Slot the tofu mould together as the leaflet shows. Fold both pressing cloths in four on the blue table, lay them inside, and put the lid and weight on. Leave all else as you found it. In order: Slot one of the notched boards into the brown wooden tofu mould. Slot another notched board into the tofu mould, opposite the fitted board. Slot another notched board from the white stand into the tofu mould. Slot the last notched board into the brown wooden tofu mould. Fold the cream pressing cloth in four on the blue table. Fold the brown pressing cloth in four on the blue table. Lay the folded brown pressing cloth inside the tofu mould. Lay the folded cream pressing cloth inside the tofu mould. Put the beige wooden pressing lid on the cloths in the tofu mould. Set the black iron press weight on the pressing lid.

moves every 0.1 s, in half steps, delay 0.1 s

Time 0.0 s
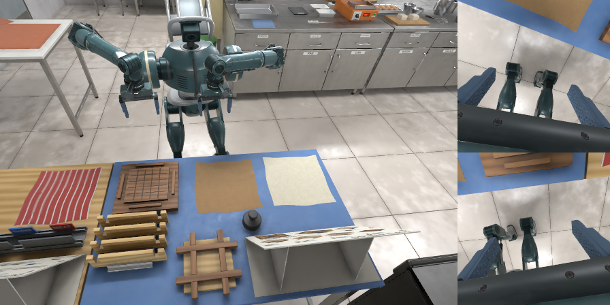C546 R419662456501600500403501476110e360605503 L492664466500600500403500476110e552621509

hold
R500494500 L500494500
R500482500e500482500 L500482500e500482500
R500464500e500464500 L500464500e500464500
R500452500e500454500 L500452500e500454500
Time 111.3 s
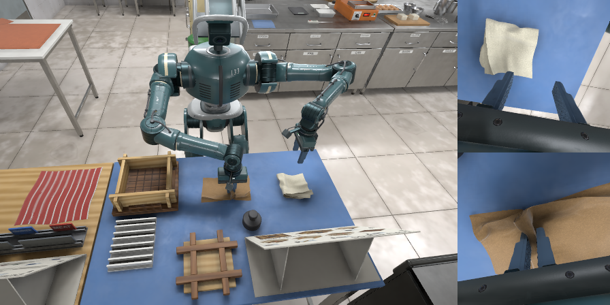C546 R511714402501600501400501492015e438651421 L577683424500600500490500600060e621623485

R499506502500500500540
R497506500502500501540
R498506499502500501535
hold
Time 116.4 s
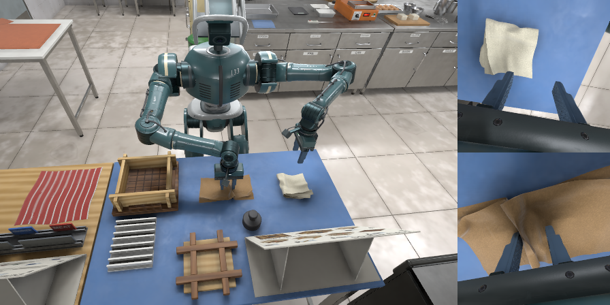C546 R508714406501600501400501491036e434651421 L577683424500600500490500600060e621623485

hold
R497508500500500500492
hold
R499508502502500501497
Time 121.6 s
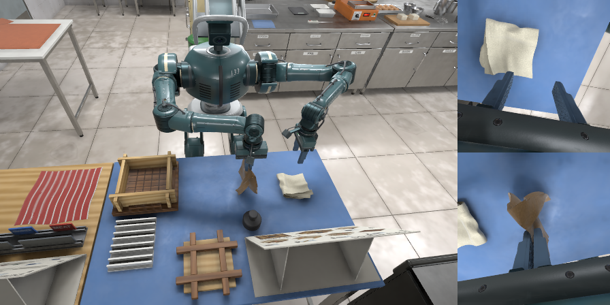C546 R526685408501600501400501491003e452636422 L577683424500600500490500600060e621623485

hold
hold
R491508498
R480518497
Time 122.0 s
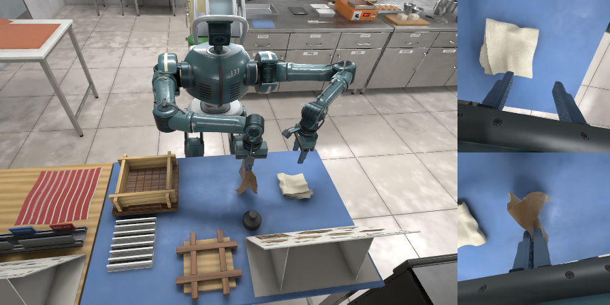C546 R526685408501600501400501491003e452636422 L577683424500600500490500600060e621623485

R464530497
R454540497
R450544496
R450544496
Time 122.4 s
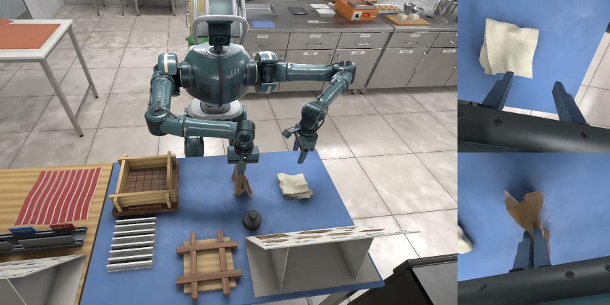C546 R518692407501600501400501491003e445639420 L577683424500600500490500600060e621623485

R447542496
R445542495
R447542496
R447540496
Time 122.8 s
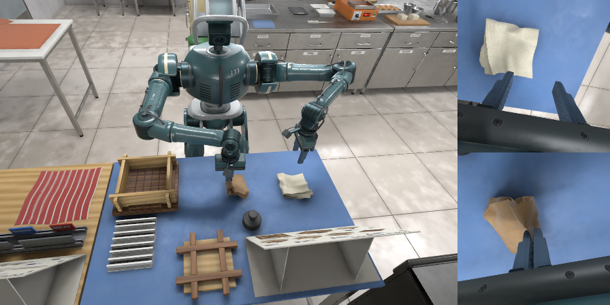C546 R507701406501600501400501491003e434644420 L577683424500600500490500600060e621623485

R445538495
R445534495
R456528498
R470520499500500500537
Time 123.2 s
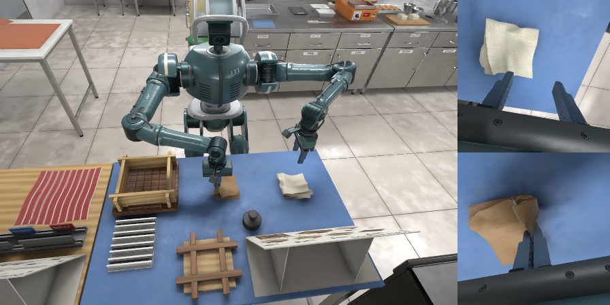C546 R495709405501600501400501491003e423648422 L577683424500600500490500600060e621623485

R484510497
hold
hold
hold
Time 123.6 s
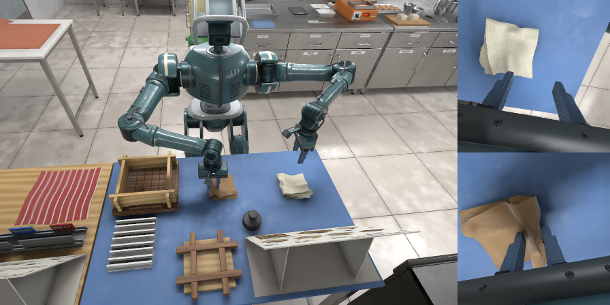C546 R492711405501600501400501491031e419649422 L577683424500600500490500600060e621623485

hold
R497500500 L500500500500498500492
R490498500 L500502497500488500500
R478496498 L496502492500476500496
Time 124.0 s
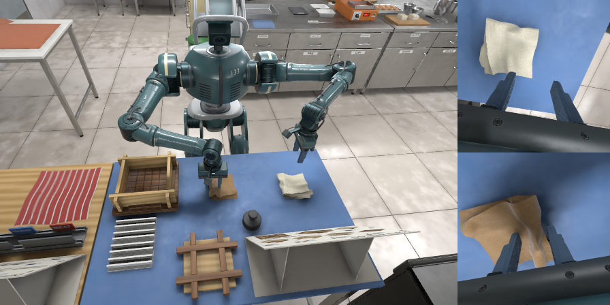C546 R492711405501600501400501491040e419649422 L577683424500600500489500599052e621623485

R464492497 L493504487500460500500e490486487
R458482497500500500510 L490504484500446500500e488486483
R470456499 L488504483500438500500
R492432501 L489504481500438500500
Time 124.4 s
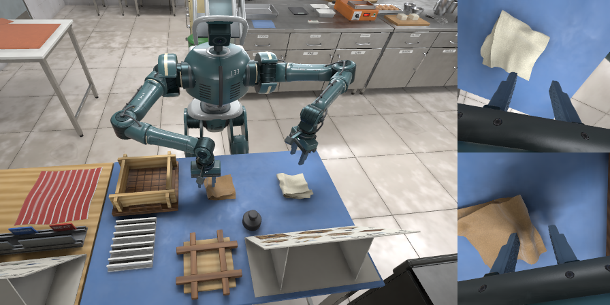C546 R485708404501600501400501491049e413648424 L576684421500600500457500590050e619621482

R522418508 L489506481500438500500
R544418515 L489506481500438500500
R546434516500500503500 L491506483500438500500e487490482
R534456512e535470492 L491504483500438500500e485488480
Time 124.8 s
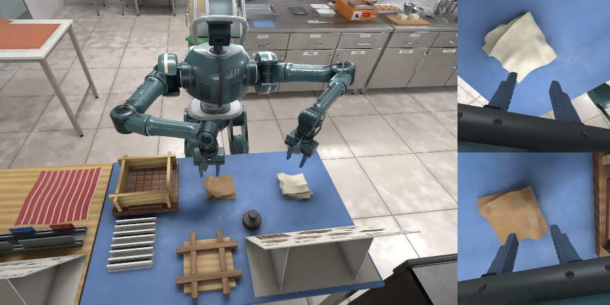C546 R490691406501600500400501491050e415641423 L573685417500600500422500562050e617621478

R519478505 L489504481500438500500e487490482
L489504481500438500500e487492482
R500500500 L489506481500438500500e488496483
L489504481498440499500e488492486
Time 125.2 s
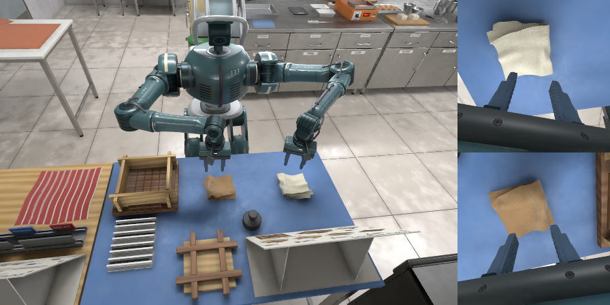C546 R494687407500600501400500491050e420637422 L571686413500600501402500521050e614618474

L491504485498452499500
L495502491500466500500
L498502496500482500500
hold
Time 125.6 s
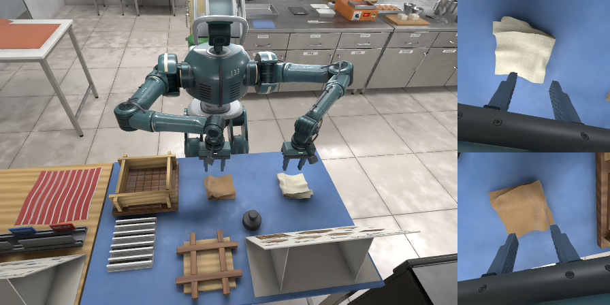C546 R493687407500600501400500491050e420637422 L570687410500600500401500489050e612617471

hold
hold
R497516495500496500494 L495516496499500502494
R490536490500492500500 L493536492500498500500
R483560483500488500500 L487560487500496500500
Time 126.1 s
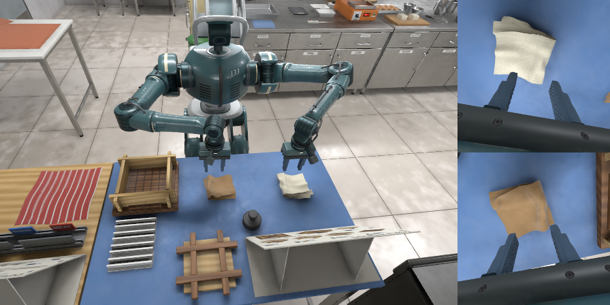C546 R493688407500600500401500490047e420637422 L569688410500600500401500488046e611618470

R478576480501486498500 L484574485500494500500
R479582478501486498500 L484580485502494501500e482524468
R484574482500488500500 L487574487
R490560490500492500500 L491560492500498500500
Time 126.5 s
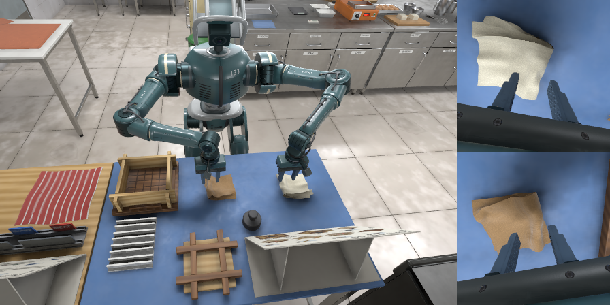C546 R489703403501600501402501481044e417645423 L567703407500600501401500484044e608623464

R495546496 L495546496
R498532499 L500530500
R500520500 L500520500
R500510500 L500512500
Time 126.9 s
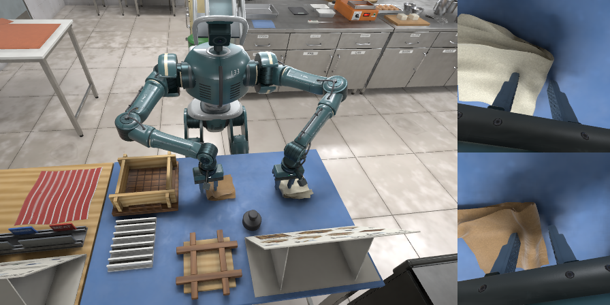C546 R488714401501600501403501477044e416650423 L565713406500600501401500483044e606627460

R499510502 L500508500
hold
hold
R500508500500500500500 L500508500500500500500
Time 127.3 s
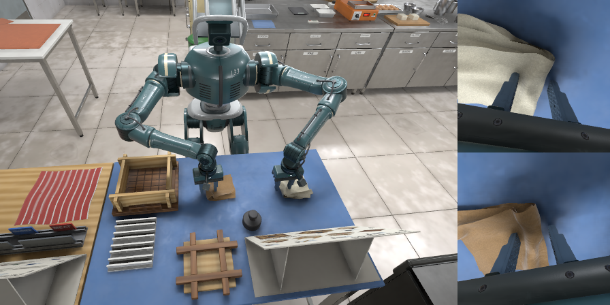C546 R488714401501600501403502477044e416650423 L565714406501600500401501483044e606628460

R502508501501500498492 L500508500501500498492
hold
R497506500502500501492
L499508502500500500492
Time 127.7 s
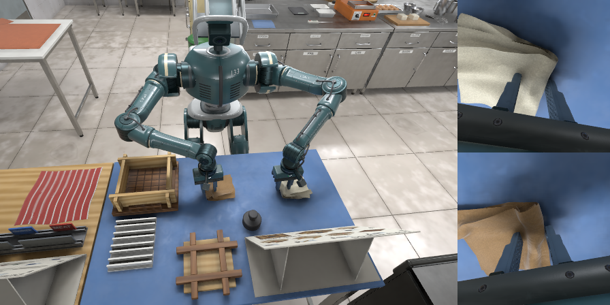C546 R489714402503600501403503477036e416651423 L566714406502600500401502483037e606628459

R497508500500500503492
L499508502500500503492
R497508500500500503492
L499508502502500501492
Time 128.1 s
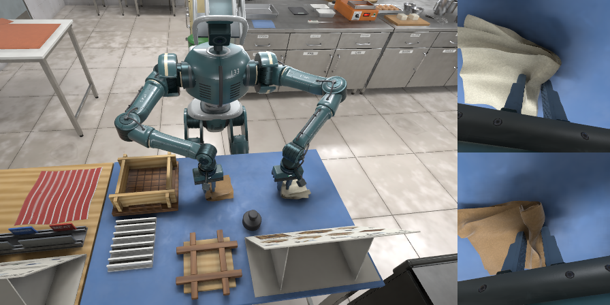C546 R488714402503600501403503477024e416651423 L566714406502600500401502483022e606628460

R500508500502500501493
L499508502502502501494
R502508501500500500495
L502508501502500501496
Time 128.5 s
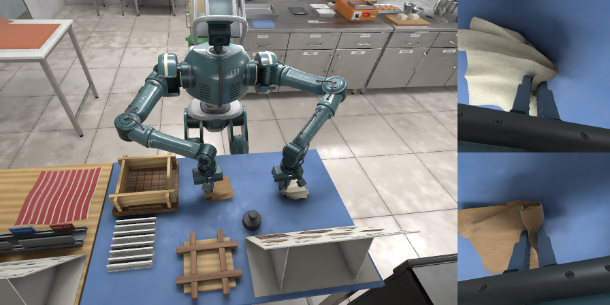C546 R488714401503600501403503477012e416650423 L565714406502600500401502483011e606628460

R500508500502500501497
L502508501500500500496
hold
hold
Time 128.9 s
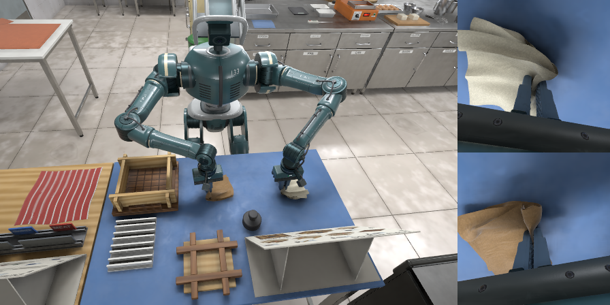C546 R488714401502600501403503477003e416650423 L565714406502600500401502483009e606628460

R502508501500500500497
hold
L500502503
L502498501502500501511
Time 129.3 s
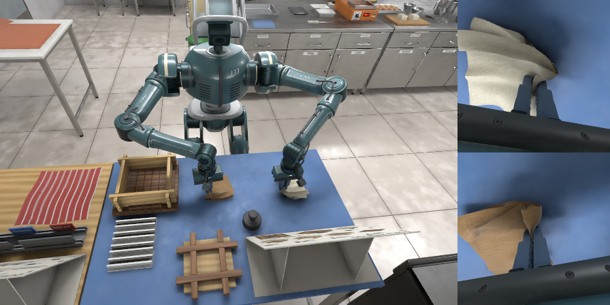C546 R488714401503600501403503477003e416650423 L565714406502600500401502483009e606628460

hold
L500500500
hold
hold
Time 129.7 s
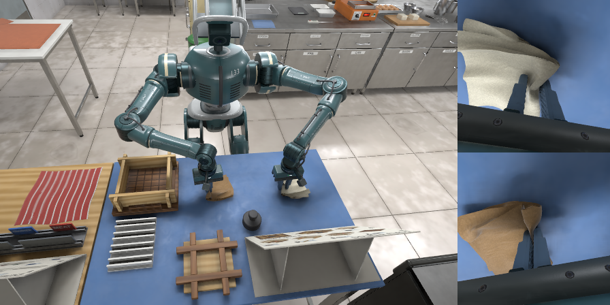C546 R488714401503600501403503477003e416650423 L565714406501600500401501483020e606628460

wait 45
L500500497
L502500491
L503500487
L503502484
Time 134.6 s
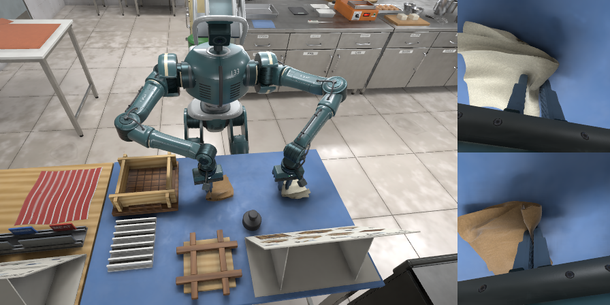C546 R488714401503600501403503477003e416650423 L566713405501600500401501483020e606628460

L501502483
hold
hold
hold
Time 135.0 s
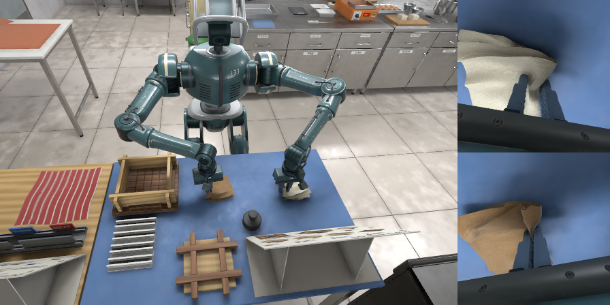C546 R488714401503600501403503477003e415650423 L566713403501600501401501484020e605628458

L501500498500500500492
hold
L501500498500500500493
L500500500500500500495
hold
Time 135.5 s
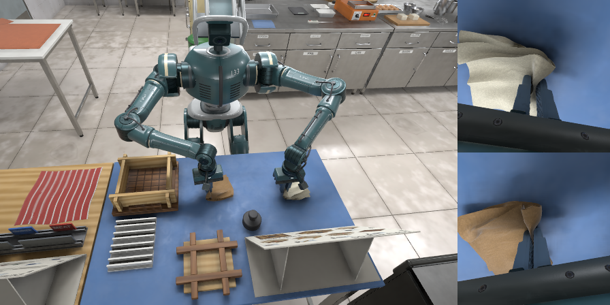C546 R488714401503600501403503477003e415650423 L566713403501600501401501484010e605628458

L500502500500500500497
hold
hold
hold
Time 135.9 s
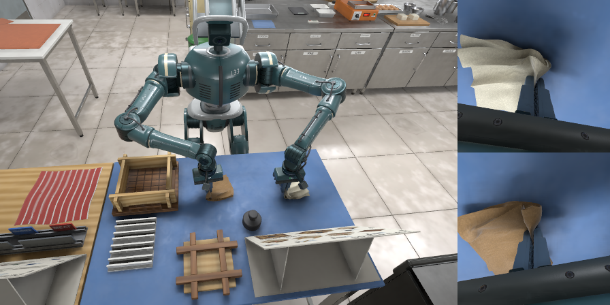C546 R488714401503600501403503477003e416650423 L566713403502600500401502484003e605628459

L500502500500500500497
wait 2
R503490503 L504486498e499488502
R509472505 L510468500
R517444504 L516444503
R522422505 L520426503
